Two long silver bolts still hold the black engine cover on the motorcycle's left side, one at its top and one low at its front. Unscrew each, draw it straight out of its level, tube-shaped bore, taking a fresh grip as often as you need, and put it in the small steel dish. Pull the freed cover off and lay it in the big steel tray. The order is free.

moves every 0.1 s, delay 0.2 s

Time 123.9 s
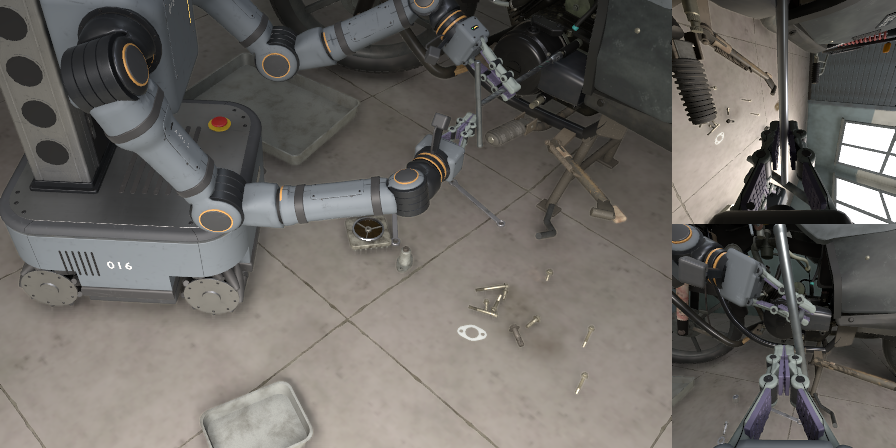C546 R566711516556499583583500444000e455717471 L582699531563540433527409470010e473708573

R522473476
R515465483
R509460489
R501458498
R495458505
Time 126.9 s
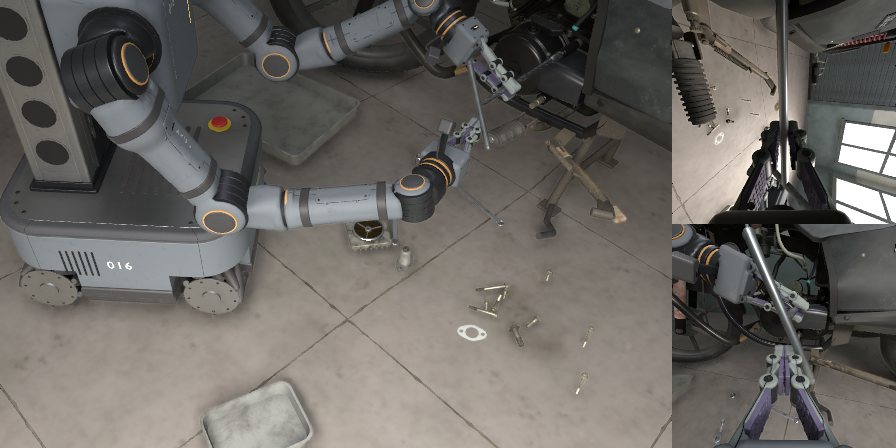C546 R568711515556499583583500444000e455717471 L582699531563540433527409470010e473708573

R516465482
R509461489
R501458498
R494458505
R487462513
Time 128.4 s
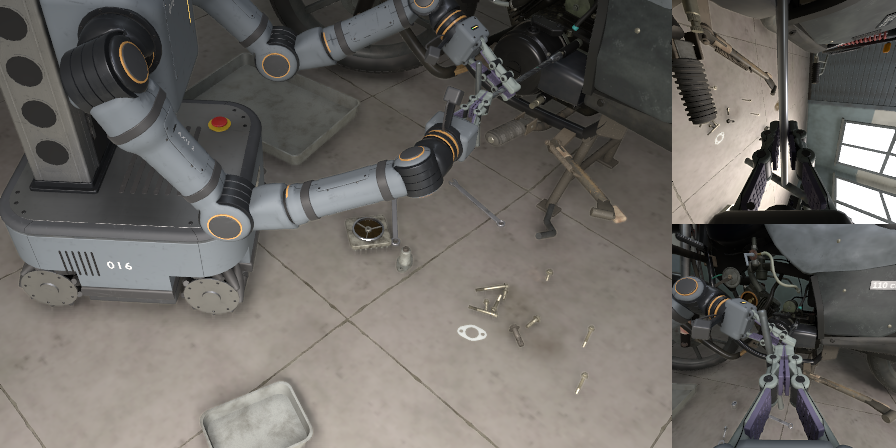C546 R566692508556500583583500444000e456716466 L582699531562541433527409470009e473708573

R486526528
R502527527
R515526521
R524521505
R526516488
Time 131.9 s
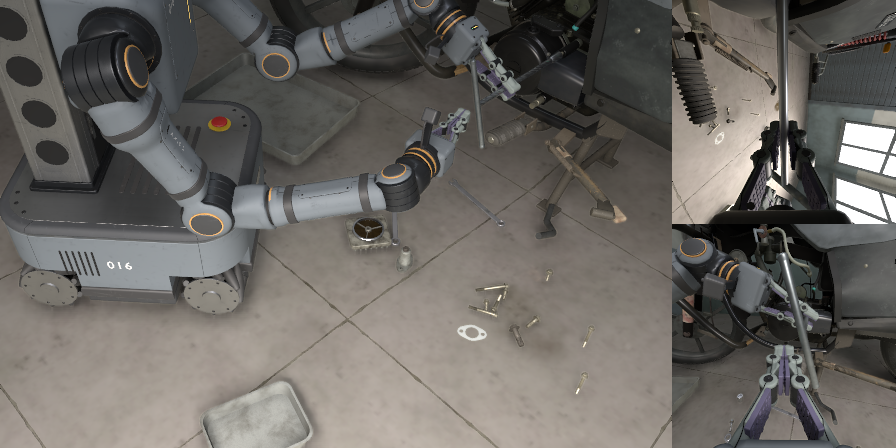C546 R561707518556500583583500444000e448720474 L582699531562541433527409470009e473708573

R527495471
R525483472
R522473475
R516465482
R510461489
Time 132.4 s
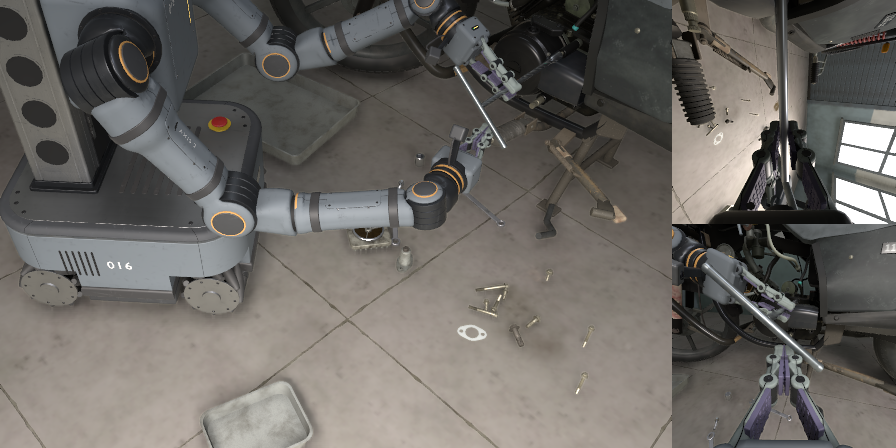C546 R573709509555500583583500445000e461713466 L582698530563540433527408470010e473708573

R501459498
R495458506
R487462514
R481468520
R476478525
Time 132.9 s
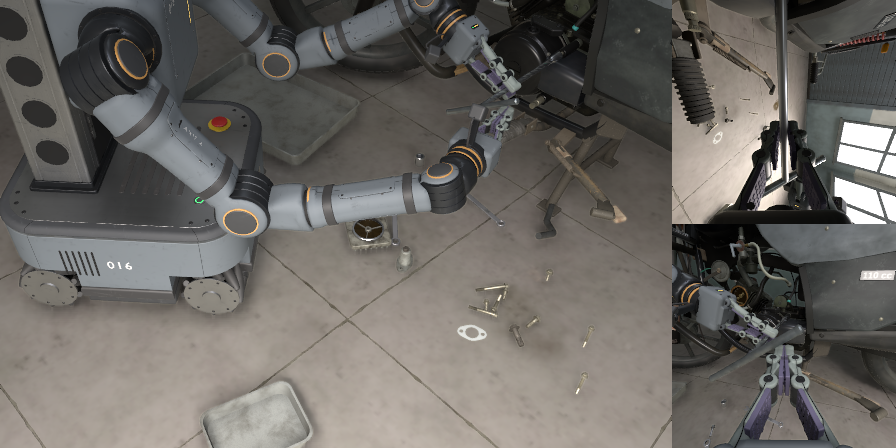C546 R576694506556500583583500444000e464710464 L582698531562540433527408470010e473708574

R475487524
R483500508
R492512489 L500499500
R493524477
R489532478
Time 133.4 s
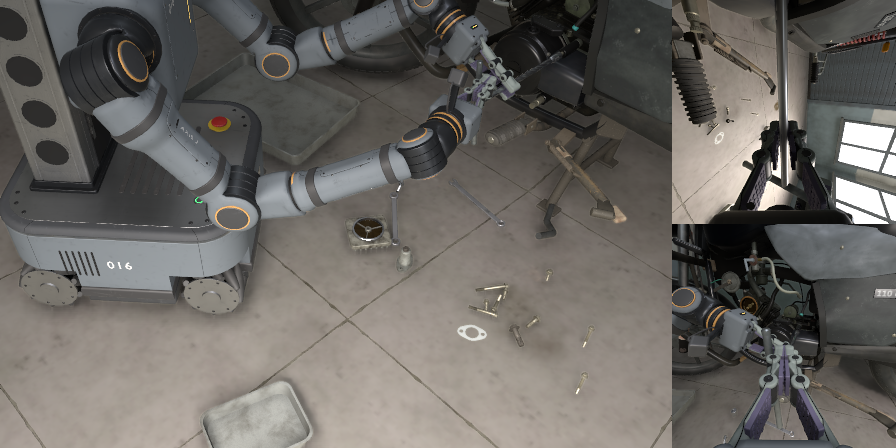C546 R567686514557500582582500443000e459714471 L582699531562540433527409470010e472708574

R481532493
R477529510
R479526523 L500498500
R487526528
R502526526
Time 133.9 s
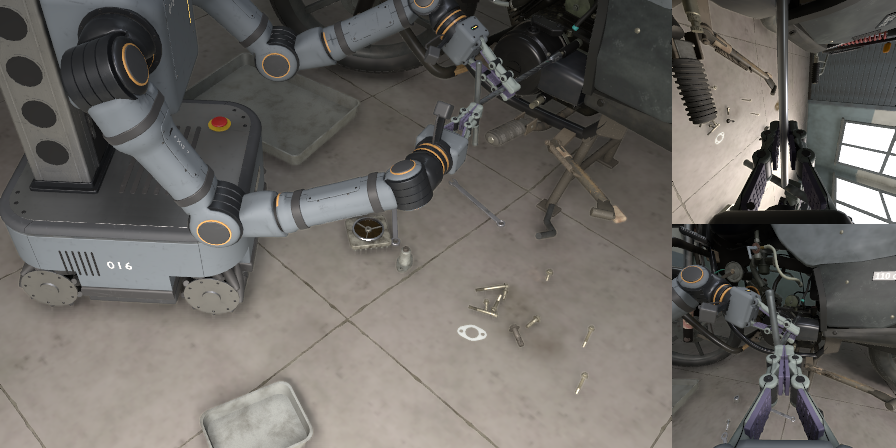C546 R562698509556500583583500444000e451719466 L582699531562541433527409470009e473708573

R515526521
R524521505
R527516488
R527506475
R528495470
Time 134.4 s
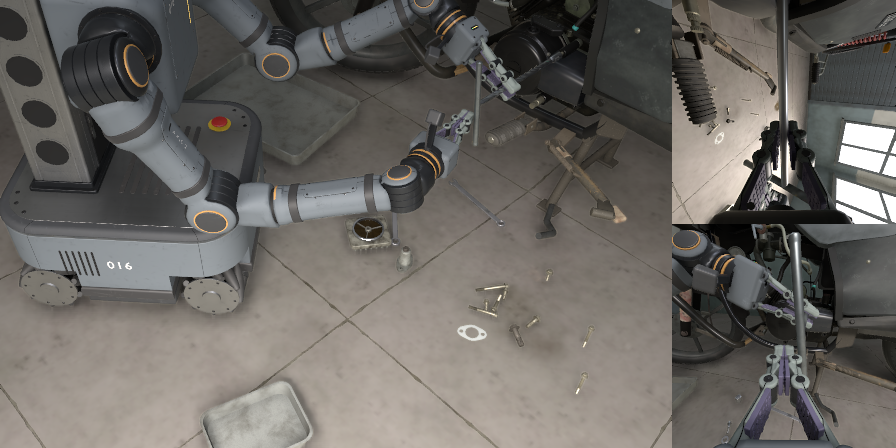C546 R563709518556499583583500444000e450719474 L582699531562541433527409470009e473708573

R525483472
R522473475
R516466483
R509461489
R501458498
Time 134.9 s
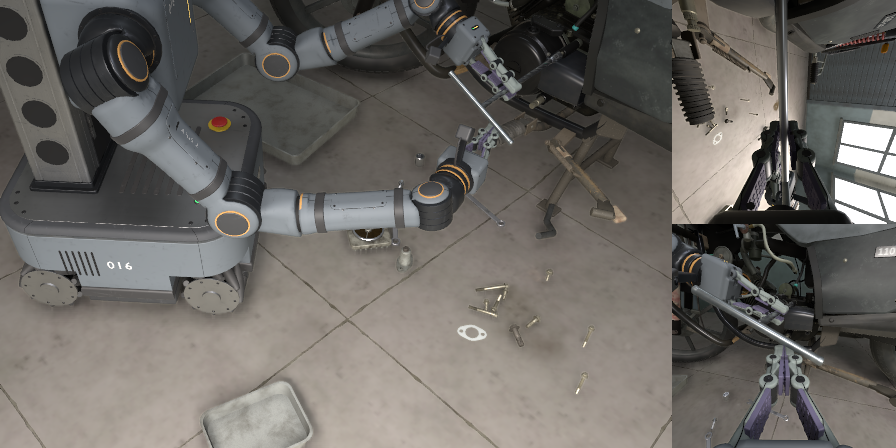C546 R574707508555500583583500444000e461713466 L582698530562540433527408471010e473708573

R495458505
R487462513
R481469520
R476478525
R475485527
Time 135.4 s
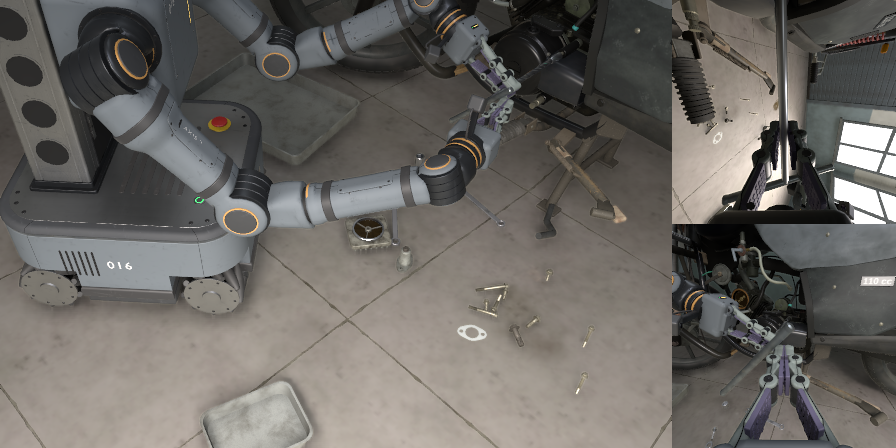C546 R575691507556500583583500444000e464710465 L582698531562540433527408471010e473708574

R481492520
hold
hold
hold
hold
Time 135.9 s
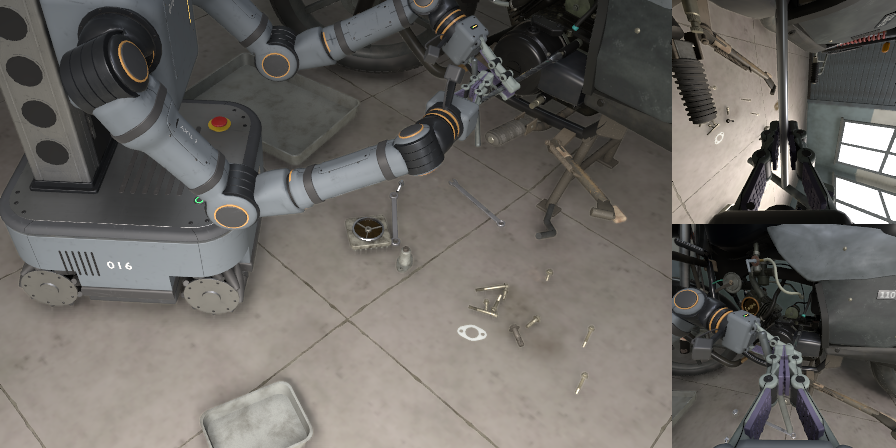C546 R566685516557500582582500443000e459714472 L582699531562540433527409470009e472708574

R500507488
R501515477
R496526471
R490531477
R481531494
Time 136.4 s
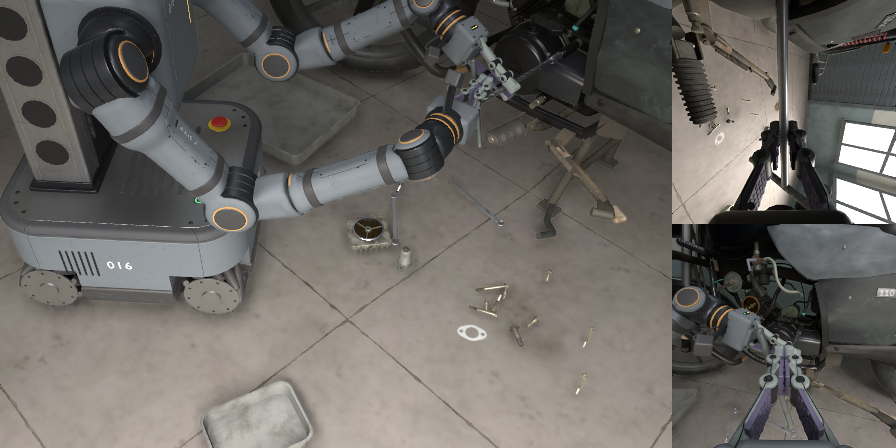C546 R566687513556500583583500444000e458715469 L582699531563541434527409470009e472708573

R477528510
R479526523
R487527528
R502527527
R515526521
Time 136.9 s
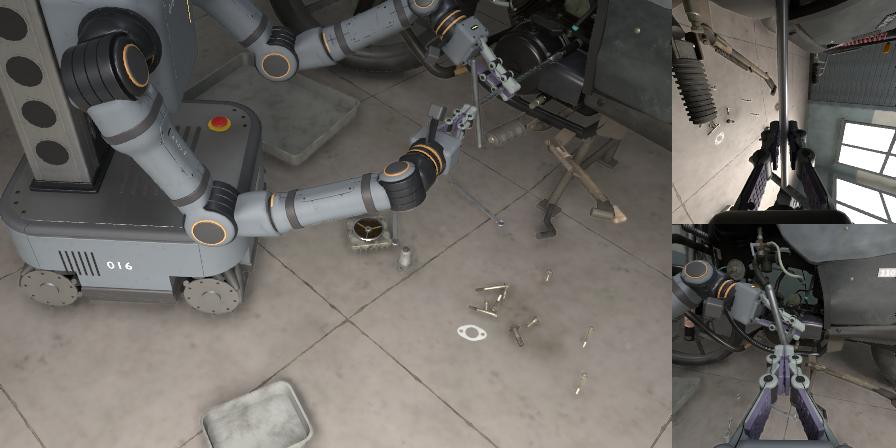C546 R560700511556500583583500444000e449720468 L582699531563541433527409470009e472708573

R524521504
R526515488
R527506475
R527495471
R525483472
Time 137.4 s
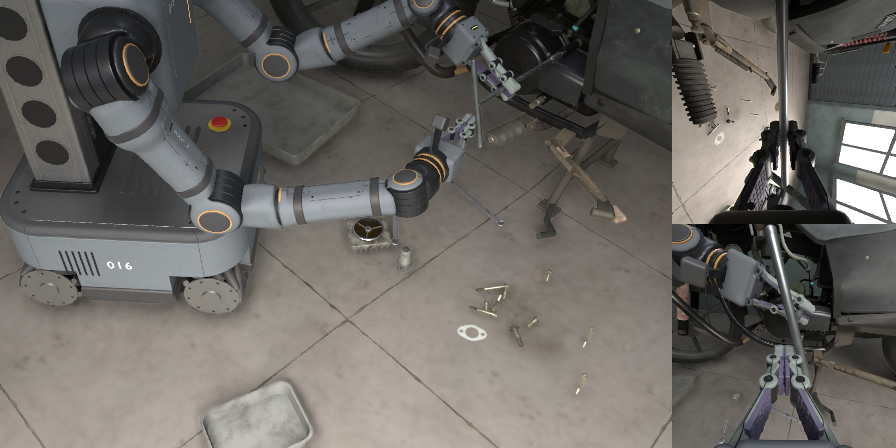C546 R565711517556499583583500444000e452718472 L582699531563541433527409470009e472708573

R522473476
R516465483
R509460489
R501458498
R494458505
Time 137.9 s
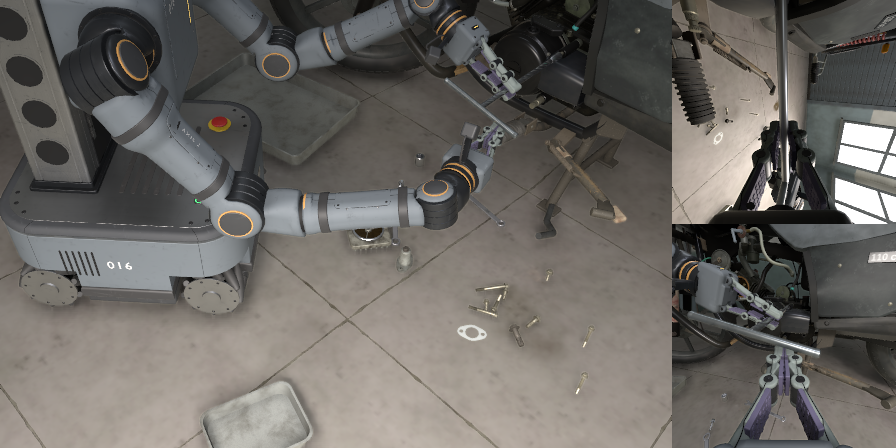C546 R575704506556500583583500444000e463711465 L582698531563540433527408471010e473708573

R487462513
R481469520
R477478525
R475487525
R483500508 L499499499
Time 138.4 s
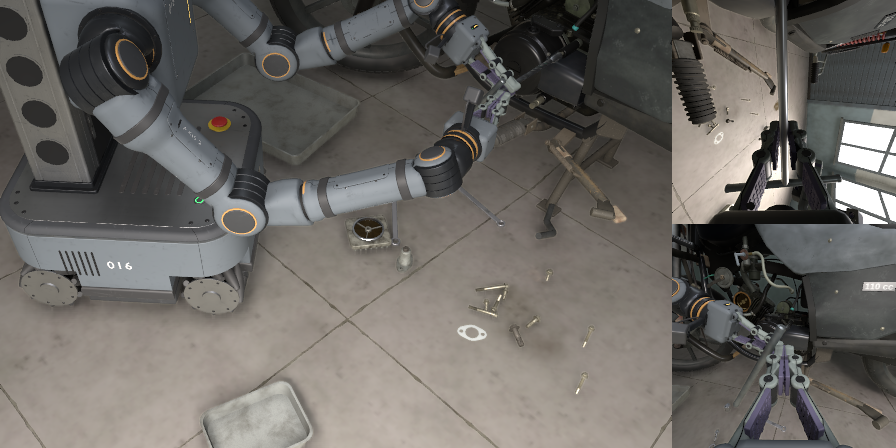C546 R573689508556501583583500444000e463711466 L582698531562540433527408470010e473708574

R492512488
R494524476
R489532478
R481532494
R477529510
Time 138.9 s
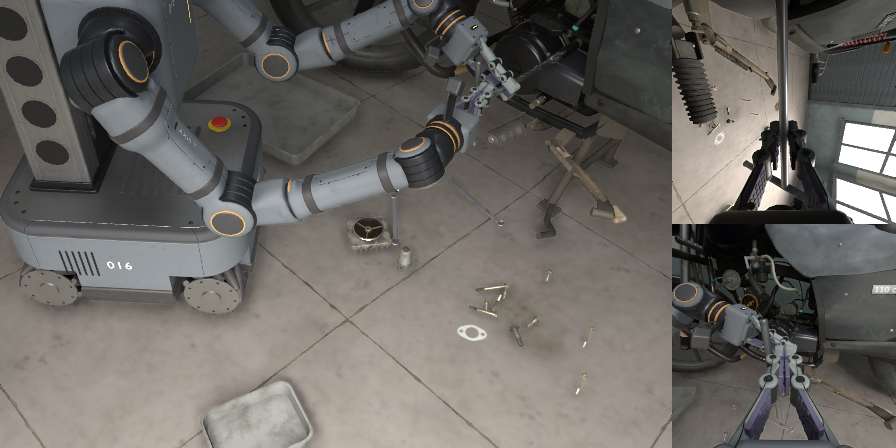C546 R566689510556500583583500444000e457715467 L582699531563541434527409470009e472708573

R479526523
R487526528
R501526527
R515526521
R524521504
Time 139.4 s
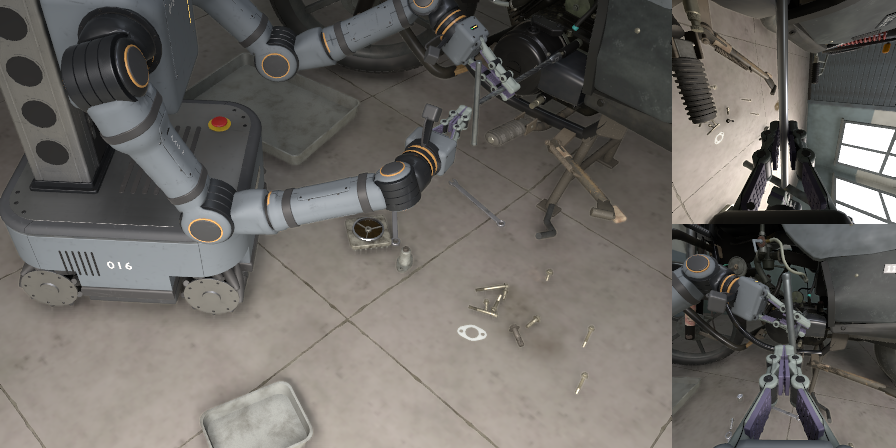C546 R559702513556500583583500444000e447720470 L582699531562541433527409470009e472708573

R527516487
R527506474
R527495471
R525482473 L498498501
R522473476
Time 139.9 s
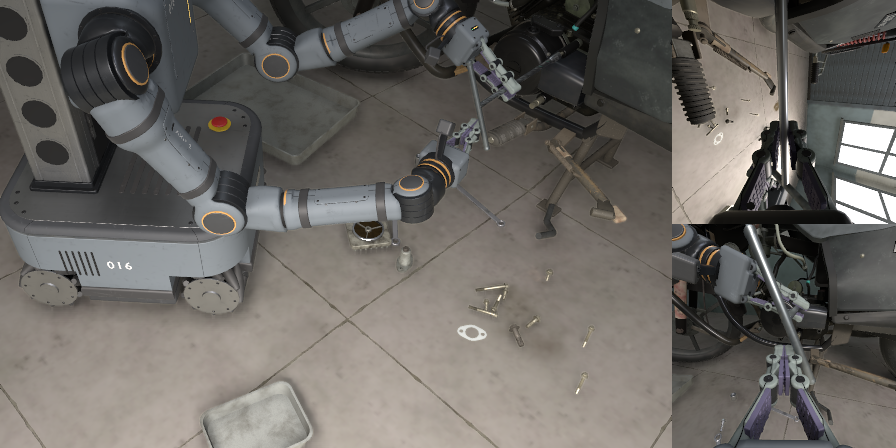C546 R567711514556500583583500444000e455717470 L582699530563540433527408470010e472708573

R516466483
R509461489
R501458498
R495458505
R487462513
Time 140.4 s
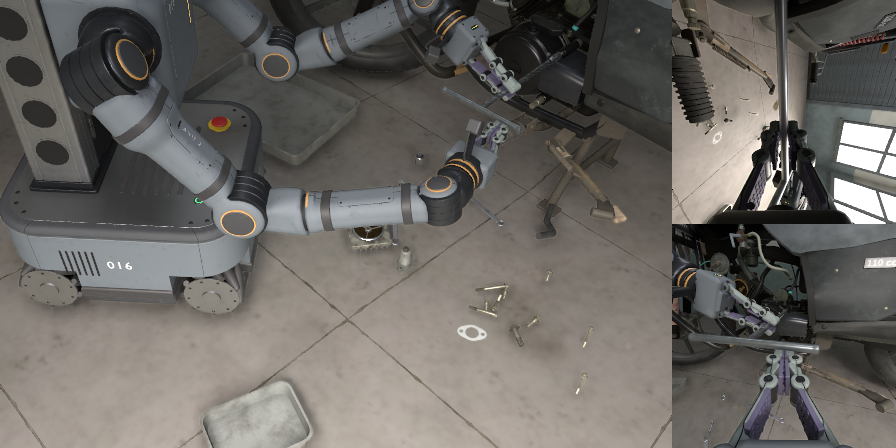C546 R576701505556500583583500444000e463711464 L582698530562540433527408471010e472708573

R481469520
R476478525
R475485527
R481493520
hold
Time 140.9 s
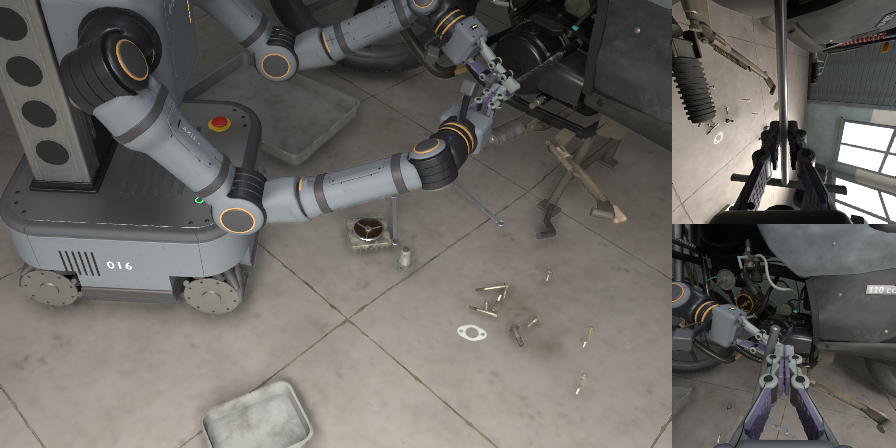C546 R571687511556500583583500444000e462712468 L582698531562540433527408470010e472709573

hold
hold
hold
R500506488
R501514477
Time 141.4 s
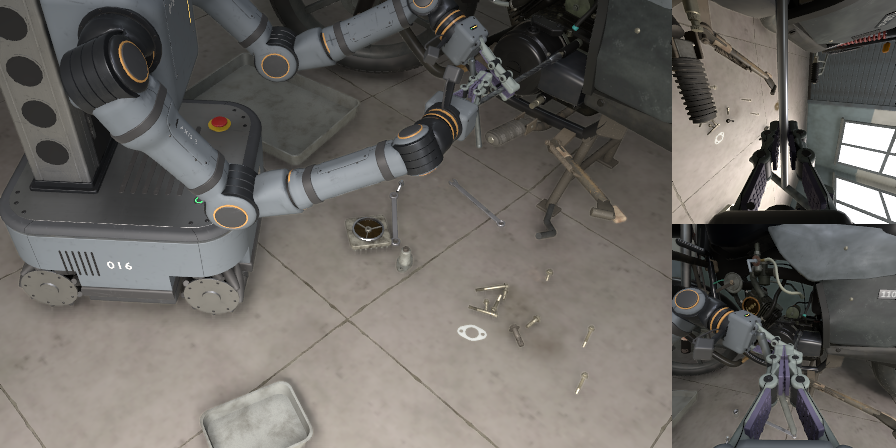C546 R566685516556500583583500444000e458715472 L582699531562541433527409470009e472709573

R496525471
R490531477
R481531493
R477528510
R479526523
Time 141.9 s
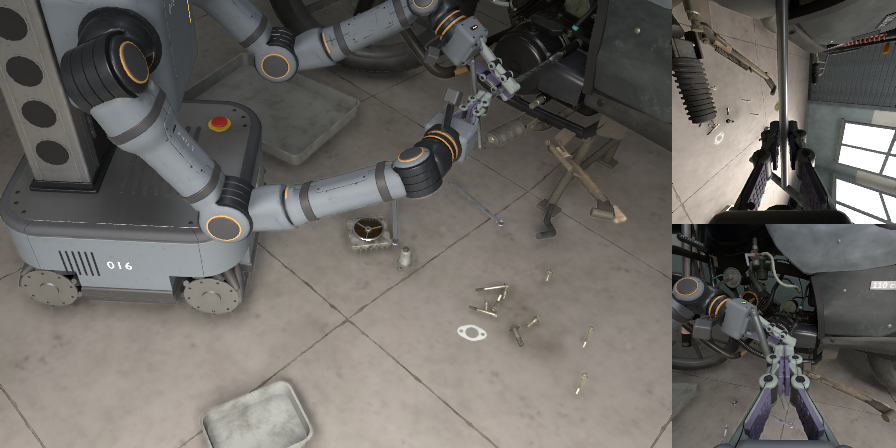C546 R565692508556500583583500444000e456716465 L582699531563541434527409470009e472709573

R487527528
R501527527
R515526521
R524521505
R527515488
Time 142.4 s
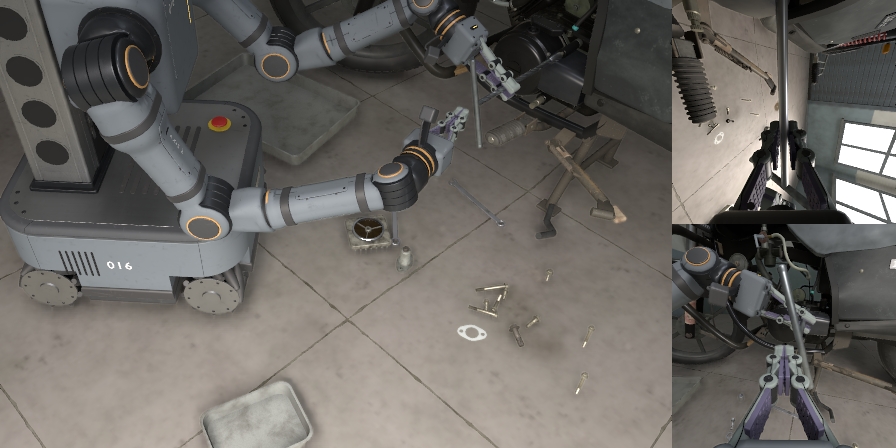C546 R559705515556500583583500444000e447721472 L582699531563541434527409470009e472709573

R527505474
R527495470
R525483472
R522473476
R515465483
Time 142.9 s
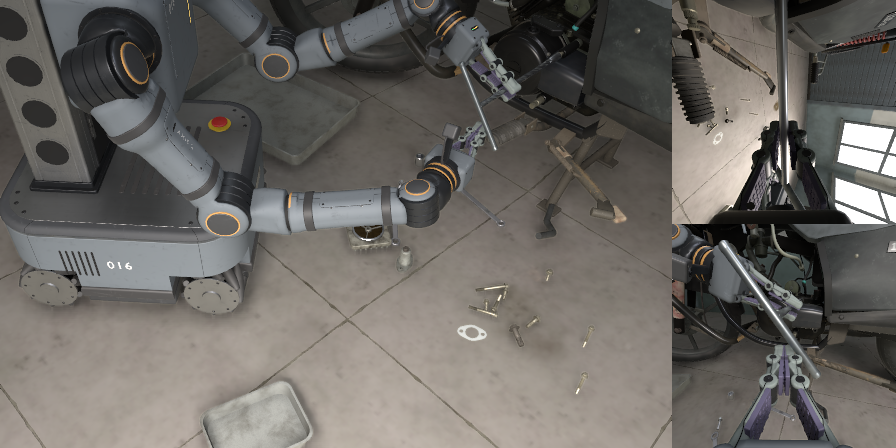C546 R571710510556500583583500444000e459714467 L582699530563540433527408470010e472708573

R509460489
R501458498
R495458505
R487462514
R481469520
